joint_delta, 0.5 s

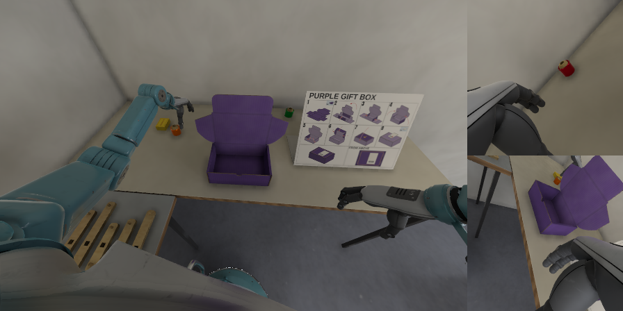R joints 52 75 -47 135 81 -66 0, 367 -243 940, -7 -10 -99, 57 81 -13, 80, tips 15 0 125, 21 94 125, 4 94 126. L joints 52 33 -14 64 35 -61 0, 670 417 882, 11 0 -99, -99 -5 -11, 96, tips 15 12 123, 21 -105 124, 4 -106 125. Torso joints 284. Base. Head 17 50. Camera 151 22 1334, 61 19 -77, 30 -96 0

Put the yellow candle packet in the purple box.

R497518504500514504486501t501499500i500500500m500500500 L521483493461469522515500t500500500m500500500 B500500500
